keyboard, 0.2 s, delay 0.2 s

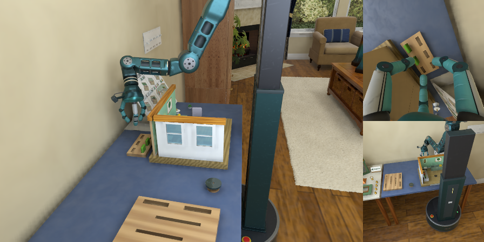R -234 485 1012, -5 100 -6, -31 4 95, 45, tips 0 -31 153, 26 15 152, -27 16 153. Base. Camera 631, -2 44 90, 100 5 0

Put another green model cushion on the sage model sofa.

> f11 s1
